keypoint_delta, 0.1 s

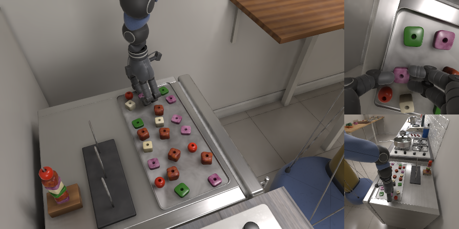R -110 686 709, 0 100 0, 58 0 -81, 23, tips 0 -25 158, 15 21 160, -15 21 160. Camera 1548, -1 74 67, 100 1 0

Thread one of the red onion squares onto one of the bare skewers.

R500500500509500488491500512t500503499i500496499m500498499
